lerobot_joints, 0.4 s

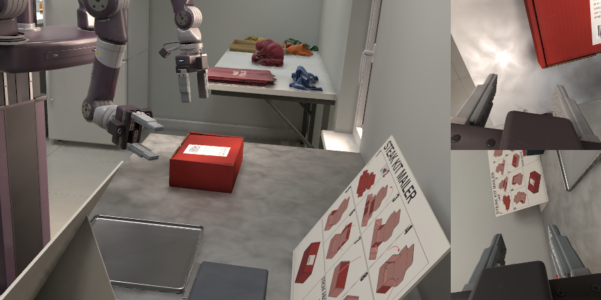R joints -13 59 42 91 30 -94 92, 526 -193 148, 95 -29 -12, -14 -4 -99, 60. L joints -2 11 52 93 5 14 -9, 425 172 174, 16 -2 -99, -12 -99 1, 76. Torso joints 809. Base. Camera 1158 -1153 526, -40 86 -32, 89 44 6
{"right_j1.pos": -13.3, "right_j2.pos": 59.3, "right_j3.pos": 42.1, "right_j4.pos": 91.3, "right_j5.pos": 30.2, "right_j6.pos": -93.9, "right_j7.pos": 91.6, "right_grip.pos": 64, "left_j1.pos": -2.0, "left_j2.pos": 11.0, "left_j3.pos": 52.1, "left_j4.pos": 93.4, "left_j5.pos": 4.5, "left_j6.pos": 14.0, "left_j7.pos": -9.0, "left_grip.pos": 80, "t1.pos": 809.4, "forward.pos": 0.0, "left.pos": 0.0, "turn_left.pos": 0.0}

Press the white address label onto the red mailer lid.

{"right_j1.pos": -13.4, "right_j2.pos": 59.3, "right_j3.pos": 42.1, "right_j4.pos": 91.2, "right_j5.pos": 30.2, "right_j6.pos": -93.9, "right_j7.pos": 91.6, "right_grip.pos": 64, "left_j1.pos": 2.1, "left_j2.pos": 7.7, "left_j3.pos": 53.0, "left_j4.pos": 96.6, "left_j5.pos": 5.7, "left_j6.pos": 13.6, "left_j7.pos": -14.3, "left_grip.pos": 80, "t1.pos": 809.4, "forward.pos": 0.1, "left.pos": 0.0, "turn_left.pos": 0.0}
